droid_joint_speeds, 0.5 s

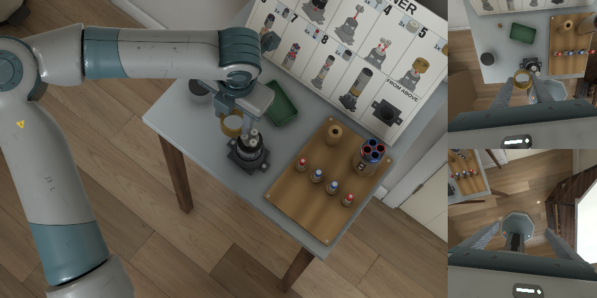R joints 126 20 -80 109 -50 98 -85, 398 -20 330, 0 0 -100, 0 -100 0, 128. L joints -8 113 12 115 112 -84 53, 438 506 157, -1 1 -100, 42 -91 -1, 51. Torso joints 619. Camera 202 125 1253, 16 29 -94, 87 -50 -1

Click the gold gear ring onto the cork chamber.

[0.00, 0.00, 0.00, 0.00, 0.00, 0.00, 0.00, 0.00, -0.12, 0.08, 0.06, 0.01, 0.03, 0.10, 0.05, 0.69, 0.000]
